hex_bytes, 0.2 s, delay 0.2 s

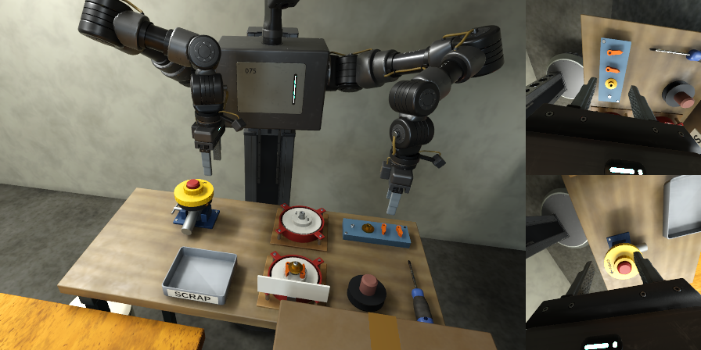R -127 501 799, 0 100 0, -19 0 -98, 70. L 350 568 724, 0 100 0, -28 0 -96, 58. Base. Camera 1552, 1 56 83, 100 -2 0

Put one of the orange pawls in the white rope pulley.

8008008008008008005E37FD7FF926800800800874800800800
